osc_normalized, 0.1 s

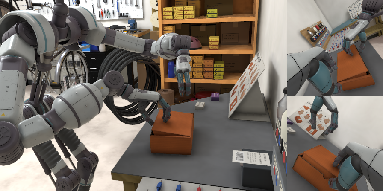R 617 -98 105, 28 12 -95, 90 31 31, 40, tips 22 26 153, 29 85 154, 6 87 155. L 681 77 176, 7 -16 -99, -41 90 -17, 46, tips 21 -25 153, 30 -91 155, 6 -91 154. Base. Camera 993 -1143 591, -36 87 -32, 93 37 -6

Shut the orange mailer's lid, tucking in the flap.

[-0.014, 0.001, -0.015, -0.041, 0.094, -0.013, 0.33, 0.001, -0.010, 0.002, 0.000, 0.006, 0.000, -0.001, 0.010, 0.001, 0.000, 0.000, 0.000, 0.000, 0.000, 0.000, 0.23, 0.000, 0.000, 0.000, 0.000, 0.000, 0.000, 0.000, 0.000, 0.000, 0.000, 0.000, 0.000]
